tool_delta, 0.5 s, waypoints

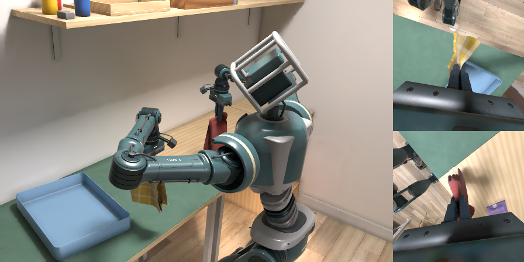R 139 648 1582, -1 100 0, -51 0 86, 7. L -123 691 1149, 0 100 0, -55 0 -83, 3. Base. Camera 1723, 3 41 91, 100 -6 0

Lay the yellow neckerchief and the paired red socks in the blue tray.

R500500500500500500499 L500500500500500500497 B527587505
